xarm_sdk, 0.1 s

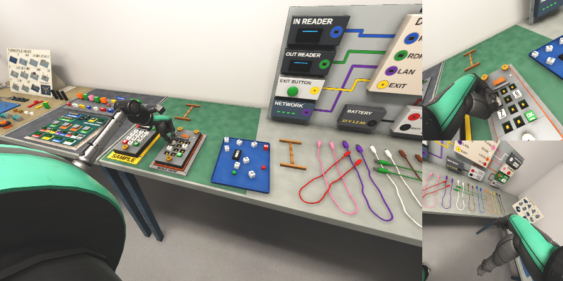R 288 -398 362, -1 1 -100, 94 -34 -1, 96, tips 15 -12 123, 21 106 124, 4 106 125, -13 107 122, -28 104 102. L 466 493 56, 2 -27 -96, -96 -26 5, 0, tips 14 -37 123, 16 -57 125, 6 -45 63, -10 -43 56, -22 -42 51. Base. Camera 96 46 505, 64 43 -64, 54 -84 -3
right.set_servo_cartesian([288.4, -398.3, 362.4, -179.4, -0.2, 70.3])
right.set_gripper_position(850)
right.move_thumb(15.0, -12.0, 123.1)
right.move_index(21.1, 105.7, 124.2)
right.move_middle(4.0, 106.3, 125.3)
right.move_ring(-12.5, 106.7, 121.6)
right.move_little(-28.1, 104.4, 102.2)
left.set_servo_cartesian([465.6, 493.4, 55.8, 176.9, -15.5, -74.0])
left.set_gripper_position(0)
left.move_thumb(14.5, -37.4, 123.1)
left.move_index(16.0, -56.8, 124.7)
left.move_middle(6.3, -45.2, 62.9)
left.move_ring(-9.9, -43.4, 55.6)
left.move_little(-21.9, -42.0, 50.9)
base.move(0.0, 0.0, 0.0)

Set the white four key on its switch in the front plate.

right.set_servo_cartesian([288.7, -398.0, 362.4, -179.4, -0.2, 70.3])
left.set_servo_cartesian([465.9, 493.7, 53.4, 178.2, -14.6, -74.3])
left.move_thumb(13.7, -46.5, 120.1)
left.move_index(18.0, -43.9, 119.6)
left.move_middle(6.3, -45.2, 62.8)
left.move_ring(-10.0, -43.7, 55.3)
left.move_little(-21.5, -42.0, 51.1)
